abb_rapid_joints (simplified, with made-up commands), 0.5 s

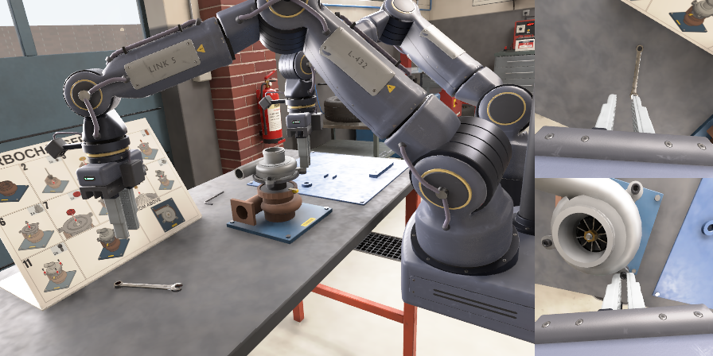R joints -10 50 44 88 133 -76 49, 428 50 137, 0 0 -100, 34 -94 0, 8. L joints -5 45 -63 65 26 75 -21, 509 480 138, 0 -1 -100, 43 -90 1, 22. Torso joints 516. Base. Camera -55 775 394, 61 -73 -32, -78 -61 -10
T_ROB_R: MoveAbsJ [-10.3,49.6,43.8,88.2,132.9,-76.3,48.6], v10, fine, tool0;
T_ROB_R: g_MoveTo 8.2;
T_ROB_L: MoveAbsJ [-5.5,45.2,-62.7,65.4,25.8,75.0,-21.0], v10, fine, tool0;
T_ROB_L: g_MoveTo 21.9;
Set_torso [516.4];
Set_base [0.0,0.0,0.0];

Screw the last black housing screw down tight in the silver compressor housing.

T_ROB_R: MoveAbsJ [-10.8,49.4,43.0,88.1,133.5,-76.1,52.3], v10, fine, tool0;
T_ROB_R: g_MoveTo 23.2;
Set_base [0.0,-0.1,0.0];
